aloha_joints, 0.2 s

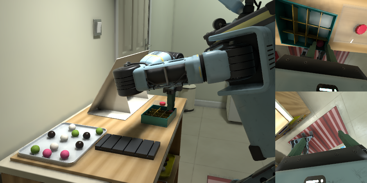R joints 148 83 -102 112 -81 104 -150, 401 -459 215, -1 -1 -100, 0 -100 1, 110. L joints 103 26 -82 121 78 -97 108, 383 64 63, 0 -1 -100, 26 -96 1, 32. Torso joints 386. Base. Camera -160 991 423, 60 -75 -27, -78 -63 2
[1.792, 0.457, -1.436, 2.107, 1.366, -1.698, 1.886, 0.29, 2.577, 1.455, -1.788, 1.958, -1.408, 1.823, -2.625, 1.00, 0.386, 0.000, 0.000, 0.000]

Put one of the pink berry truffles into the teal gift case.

[1.791, 0.457, -1.436, 2.108, 1.366, -1.697, 1.886, 0.35, 2.576, 1.455, -1.788, 1.958, -1.408, 1.823, -2.625, 1.00, 0.386, 0.000, 0.000, 0.000]
